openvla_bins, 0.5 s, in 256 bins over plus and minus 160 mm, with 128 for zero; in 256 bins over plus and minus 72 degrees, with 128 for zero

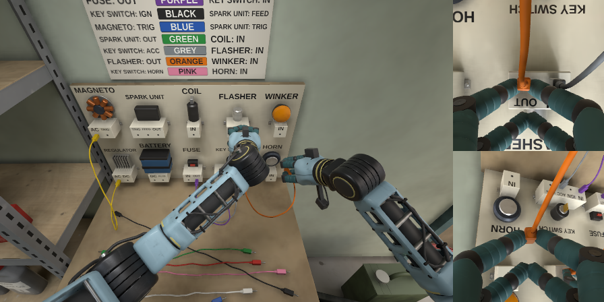R 177 44 609, -28 -2 96, -94 23 -26, 6, tips 18 -9 131, 19 13 132, -19 5 129, -19 -5 130. L 48 -53 659, 0 -38 93, -100 0 0, 4, tips 19 6 130, 19 -14 131, -19 -5 129, -19 4 129. Base. Head 0 41. Camera 1501, 0 -76 -66

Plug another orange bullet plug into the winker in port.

128 128 126 128 128 128 0 128 128 128 128 128 128 128 128 128 128 128 128 127 122 136 131 127 128 0 128 128 128 128 128 128 128 128 128 128 128 128 128 128 128 128 128
